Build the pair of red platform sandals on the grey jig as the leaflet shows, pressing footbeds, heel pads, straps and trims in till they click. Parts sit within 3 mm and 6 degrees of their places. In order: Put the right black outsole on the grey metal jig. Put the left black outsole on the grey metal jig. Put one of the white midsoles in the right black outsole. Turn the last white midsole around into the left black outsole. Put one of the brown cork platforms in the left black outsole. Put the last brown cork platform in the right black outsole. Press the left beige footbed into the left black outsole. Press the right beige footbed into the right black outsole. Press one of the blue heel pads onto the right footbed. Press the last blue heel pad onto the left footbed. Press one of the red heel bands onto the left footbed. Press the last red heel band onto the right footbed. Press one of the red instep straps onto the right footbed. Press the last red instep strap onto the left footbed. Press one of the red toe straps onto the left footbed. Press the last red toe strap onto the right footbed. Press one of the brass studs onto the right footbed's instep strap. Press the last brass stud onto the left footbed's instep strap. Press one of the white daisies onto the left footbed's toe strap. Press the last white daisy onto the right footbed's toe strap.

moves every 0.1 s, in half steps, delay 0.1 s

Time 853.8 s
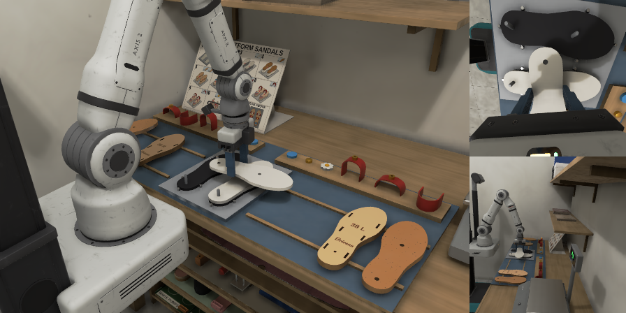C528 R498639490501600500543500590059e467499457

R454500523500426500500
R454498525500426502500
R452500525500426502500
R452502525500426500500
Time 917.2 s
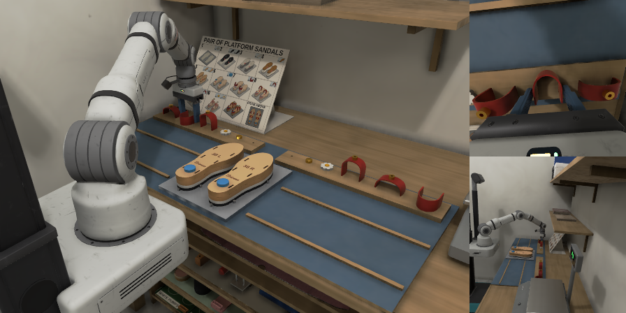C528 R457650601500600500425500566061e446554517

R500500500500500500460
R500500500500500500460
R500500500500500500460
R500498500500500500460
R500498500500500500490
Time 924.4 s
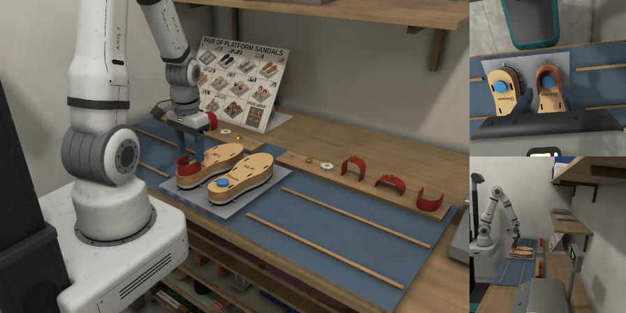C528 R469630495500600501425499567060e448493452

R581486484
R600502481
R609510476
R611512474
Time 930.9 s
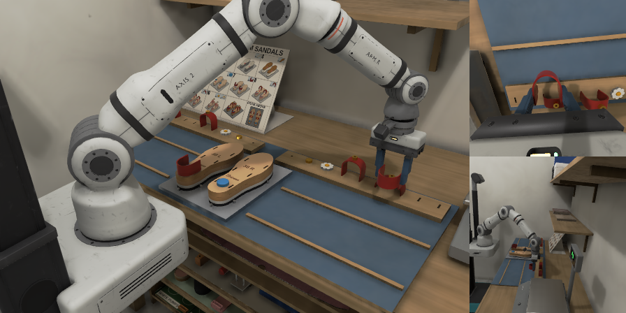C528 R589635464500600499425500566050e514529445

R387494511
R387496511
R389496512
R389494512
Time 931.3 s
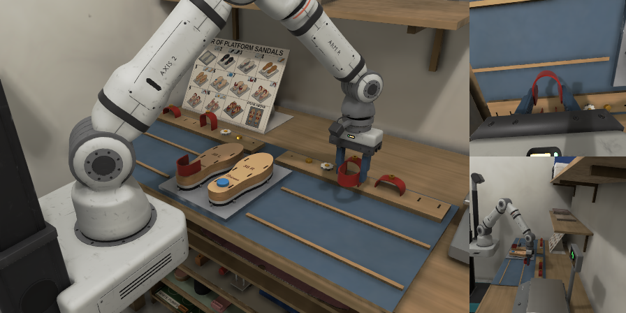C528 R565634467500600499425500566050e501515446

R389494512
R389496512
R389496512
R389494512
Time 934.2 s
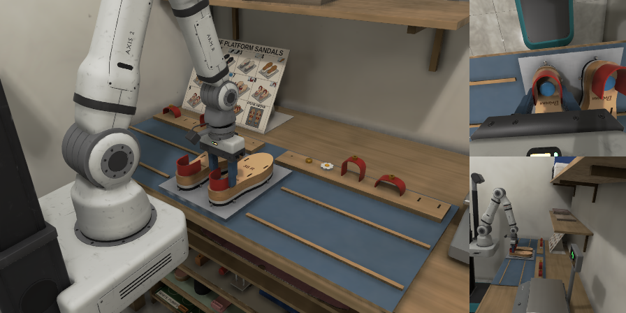C528 R490640476500600500425500567050e463496451

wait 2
R500504500
R500502500500500500514
R500500500500500500510
hold
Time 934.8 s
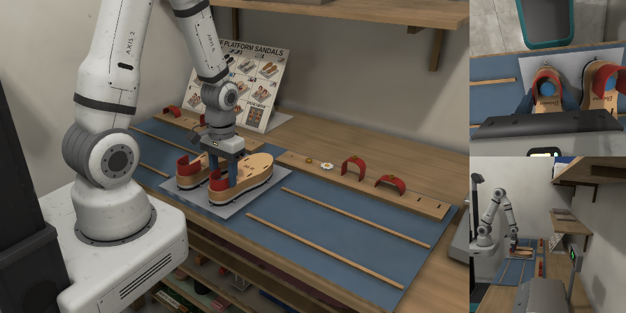C528 R490640476499600499425500566050e464496451

hold
R500498500
R500488500
R500476500
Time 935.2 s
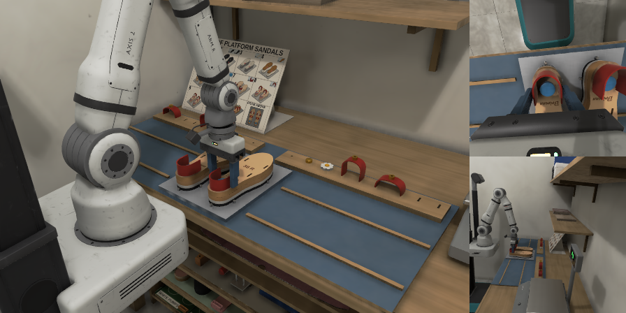C528 R490640476499600499425500566060e464496451

R502458500
R508446501
R527450506
R553464512500500500507
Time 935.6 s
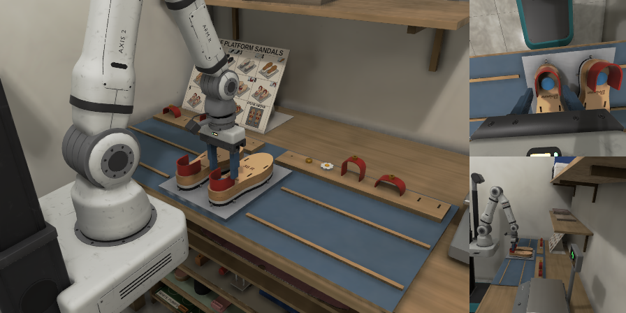C528 R491632476500600500425500567060e458493445

R580484518
R598500521
R606506524
R608506524
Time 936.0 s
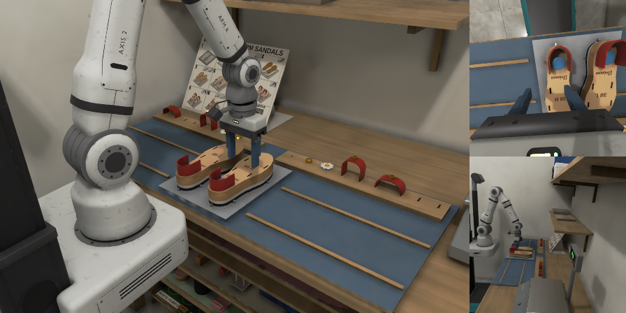C528 R506628479499600500425500566067e463494445

R606506524
R606508524
R607506526
R608506524
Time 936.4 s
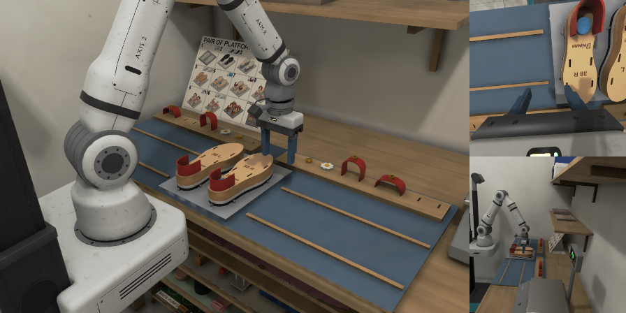C528 R528629484499600499425500566067e477501451

R608506524500498498500
R606506524
R606506524
R606506524502500498500
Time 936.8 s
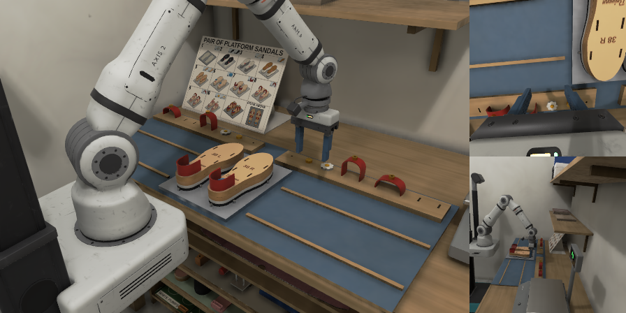C528 R551630489499600499425500566067e490510455

R604506524
R596506523
R572504517
R547502511
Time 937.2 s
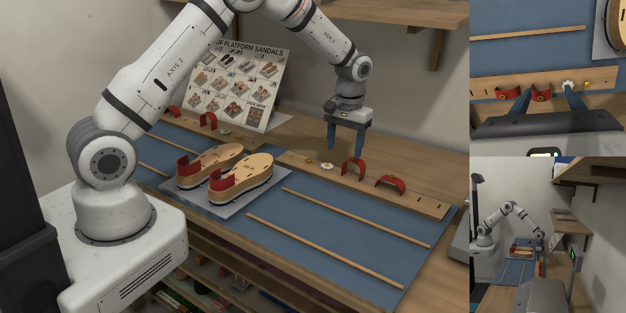C528 R572631494499600500425499566067e503523459

R522500503
R506500501500500498500
hold
R500498500
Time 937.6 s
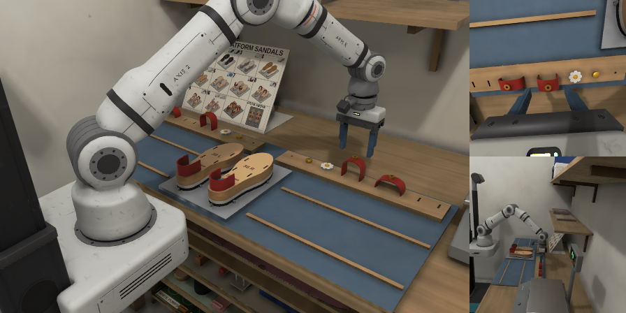C528 R579632495500600500425500566067e506527460

R500500500
R500508500
R498516500
R500530500
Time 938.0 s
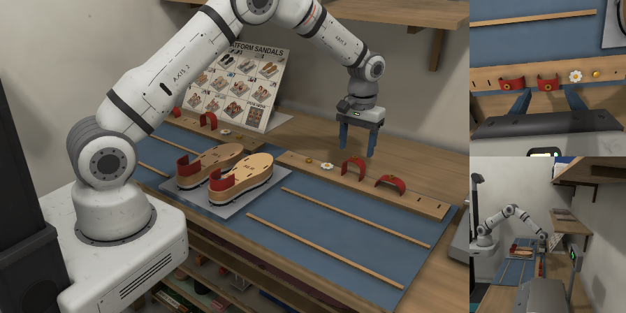C528 R579632495500600500425500566067e506527460

R500540500
R500548500
R500548500
R500542500
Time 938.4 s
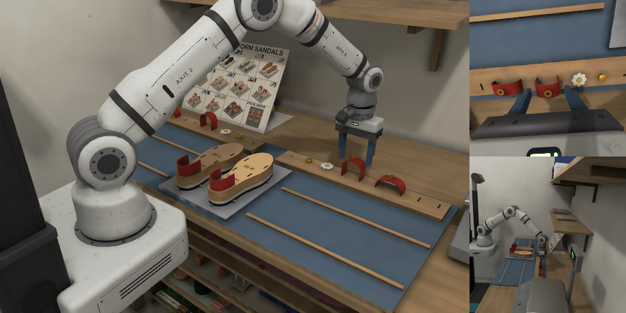C528 R579640495500600500425500566067e509531461

R500534500
R500522500
R500514498
hold
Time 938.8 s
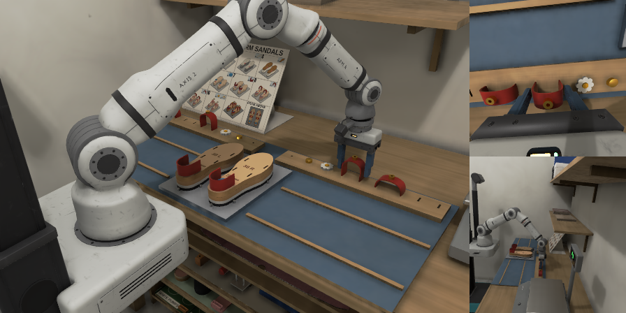C528 R579648495500600500425500566067e511534462

hold
R500498500500500500460
R500500500500500500460
R500500500500500500460
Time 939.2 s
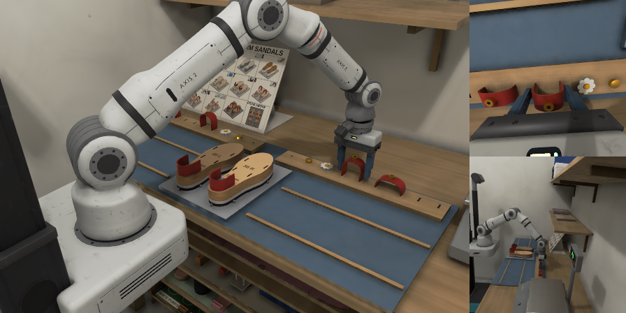C528 R579648495500600500425500566067e511535462

R498500500500500500460
R500498500500500498460
R500498500500500500490
R500498500500500500490
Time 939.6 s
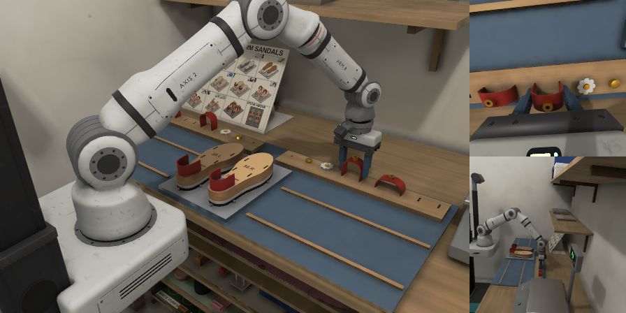C528 R579648495501600500425500566056e511535462

R500500500500500500490
hold
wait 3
R500492500
R500484500
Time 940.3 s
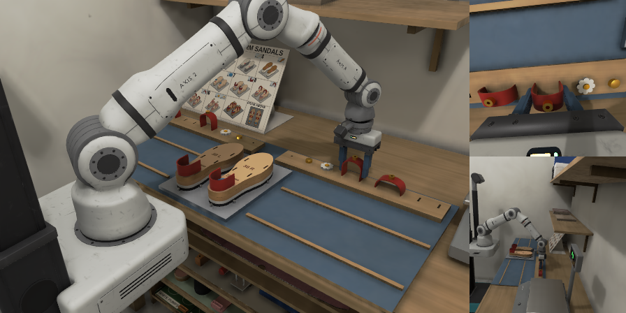C528 R579648495501600500425500566056e511535462

R498470500
R494462499
R478460497
R456464495
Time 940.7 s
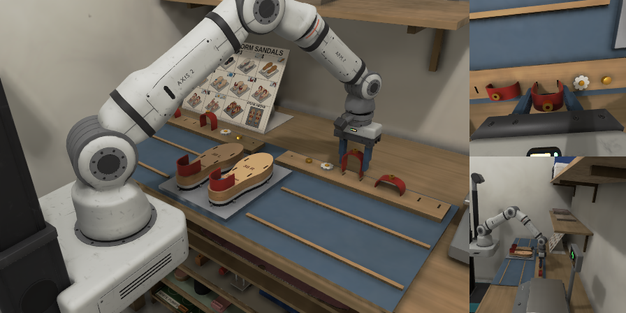C528 R578642495501600500425500566056e509531461

R426472493
R406478492
R394482492
R392482490
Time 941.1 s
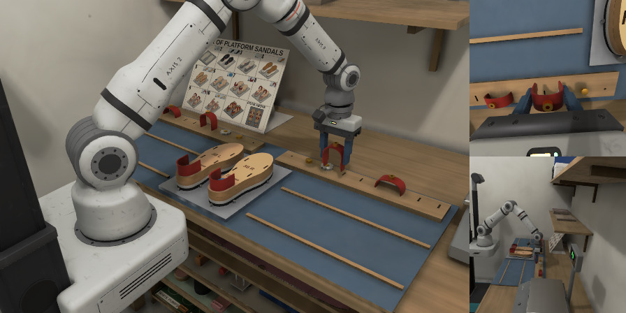C528 R562637494501600500425501566056e500520460

R390484490
R392484490500502502500
R392486492
R392486492
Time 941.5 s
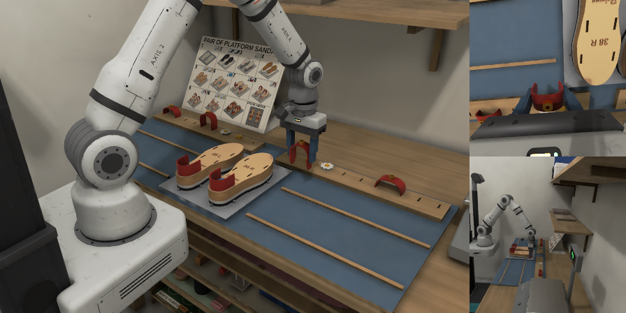C528 R539633492501600500425501566056e487509457

R390492490
R390496490
R394502490
R404506492
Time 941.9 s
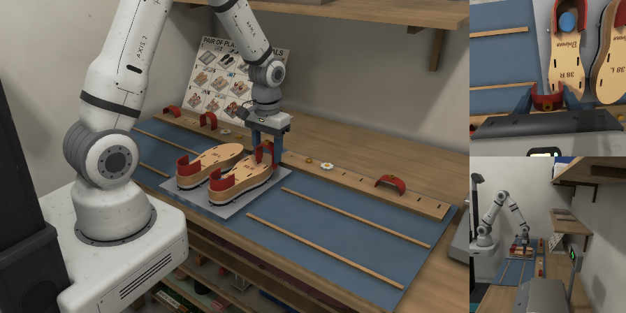C528 R516632490501600500425501566056e473501454

R428508493
R454508495
R478504499
hold
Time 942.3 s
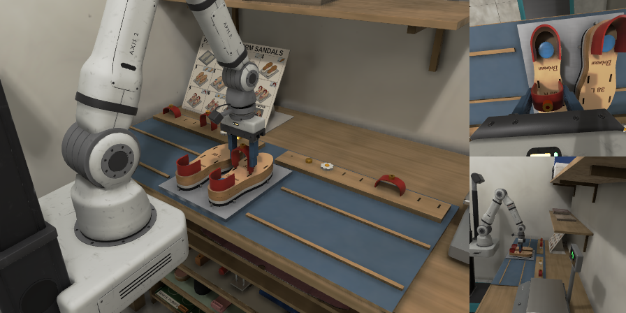C528 R503634489500600500425500566056e466497453

R500500500
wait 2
R500502500
R498506500
R498510500
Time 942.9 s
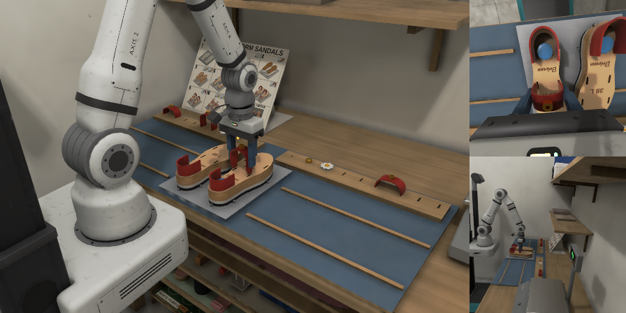C528 R502634489500600500425500566056e466498454

R500510500
R500510500
R500510500
R500512500
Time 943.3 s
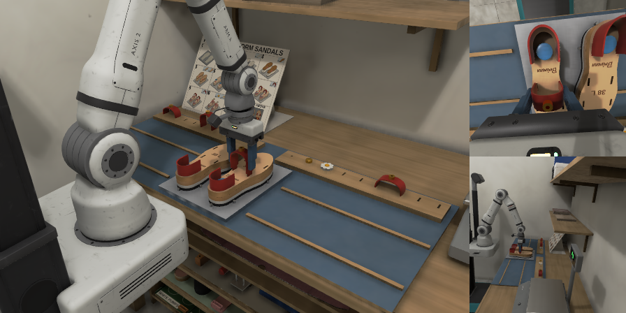C528 R502636489500600500425500566056e467498455

R500510500
R500510500
R500510500
hold
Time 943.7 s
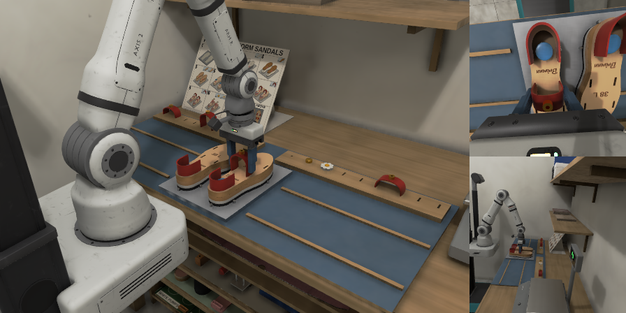C528 R502638489500600500425500566056e468499456

hold
R500504498
R500502498500500500514
R500500498500500500511
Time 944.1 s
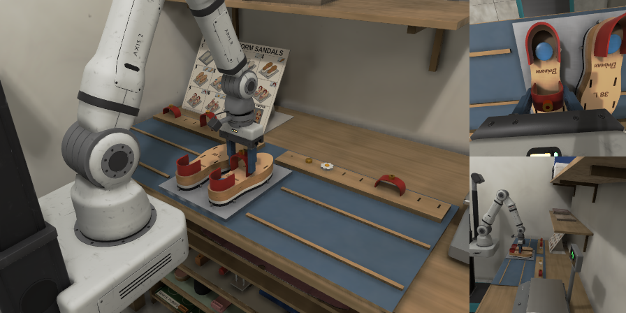C528 R502638489500600500425500566056e468499457

hold
R500500500
R500498500
R500488500
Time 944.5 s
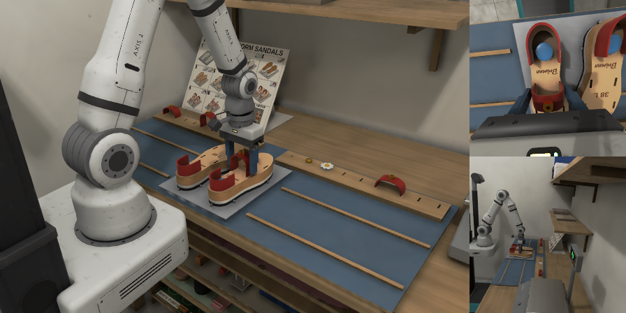C528 R502638489500600500425500566067e468499456

R500476500
R500456500
R500438500
R500428502
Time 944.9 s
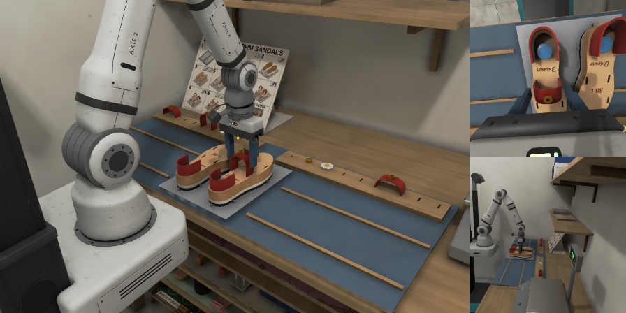C528 R502632489500600500425500566067e465497453

R497430508
R492446525
R487466547
R481490574
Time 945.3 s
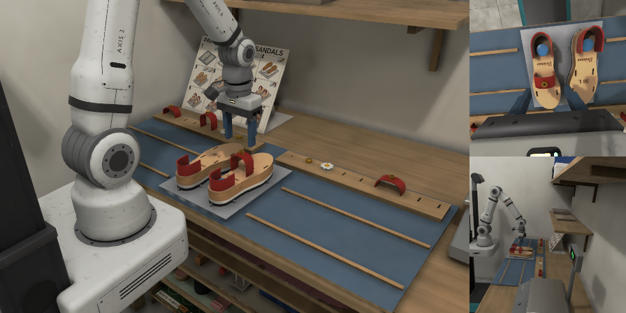C528 R501619493501600500425500566067e457493446

R474506593
R468516602
R468518602
R470518603
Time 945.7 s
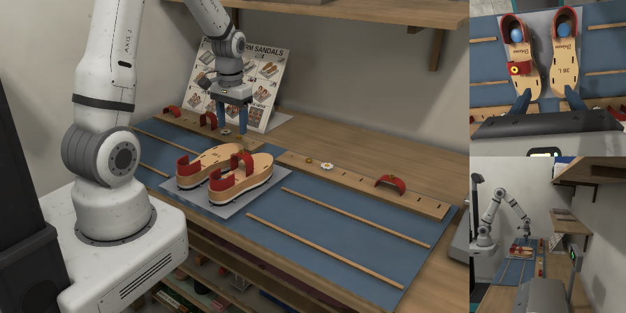C528 R496620512501600500425501566067e458496455

R470518605
R470518605
R470516605
R470516605
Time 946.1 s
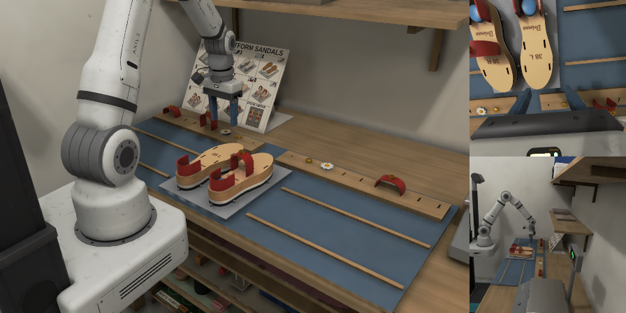C528 R490623534501600500425501566067e459502470

R468518604
R470518605
R470516605
R470516603
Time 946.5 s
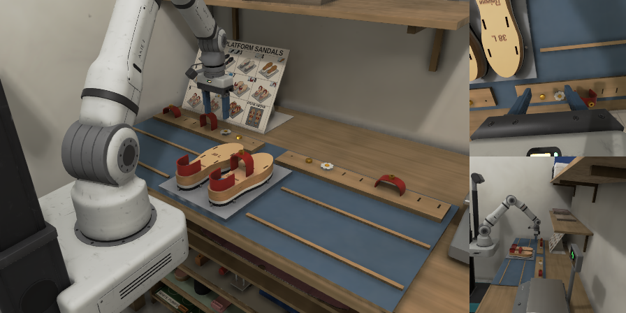C528 R484627556500600500425501566067e458512484

R468518602502498500500
R471516599
R474514593
R479512570
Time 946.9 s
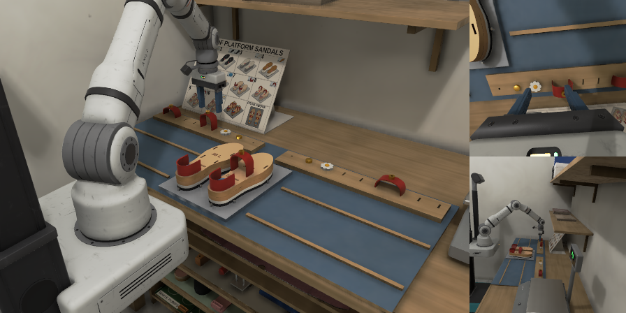C528 R478630577500600500425500566067e456524498

R487508545
R493502521
R497500508
hold
